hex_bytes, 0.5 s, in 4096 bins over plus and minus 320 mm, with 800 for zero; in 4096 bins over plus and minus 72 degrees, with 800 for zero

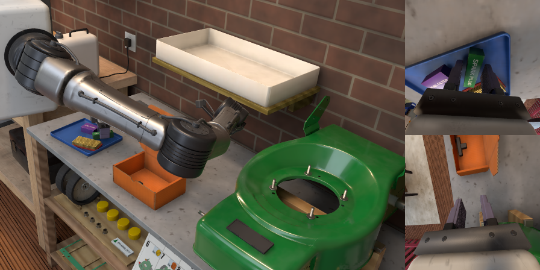R 54 691 1133, -38 86 33, 66 0 75, 32. L -338 931 1605, 0 100 0, 38 0 -92, 40. Base. Camera 960, 4 49 87, 100 -8 0

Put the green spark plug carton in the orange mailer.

800800800800800800A817F880180C7FF8008019F4800800800
